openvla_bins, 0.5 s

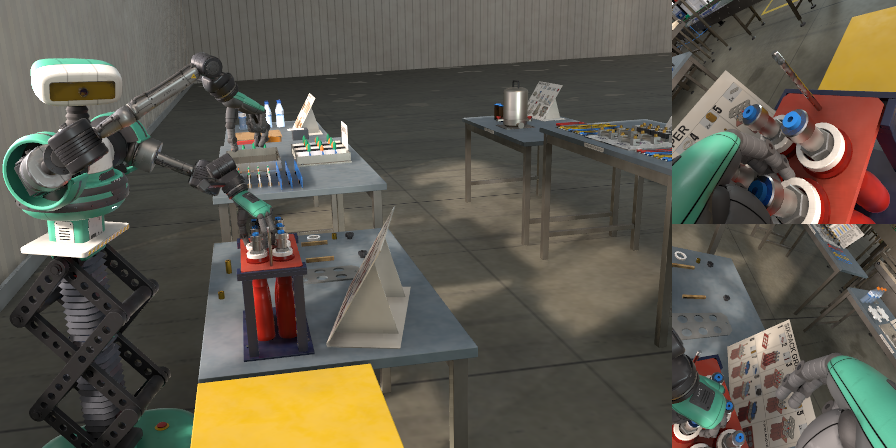R -216 -195 1658, 6 96 28, 70 -24 68, 59, tips 15 10 124, 24 83 125, 6 83 125, -10 41 66, -21 39 60. L -210 49 1797, 5 96 28, -87 -9 48, 45, tips 15 -16 124, 24 -76 126, 6 -75 125, -11 -43 56, -22 -42 51. Base. Camera 799, -5 -96 -28

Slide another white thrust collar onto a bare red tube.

128 128 128 128 128 128 157 128 128 128 128 128 128 128 128 128 128 128 128 128 128 128 128 128 128 128 128 128 134 127 145 130 129 117 130 128 119 130 128 128 128 128 128 128 128 128 128
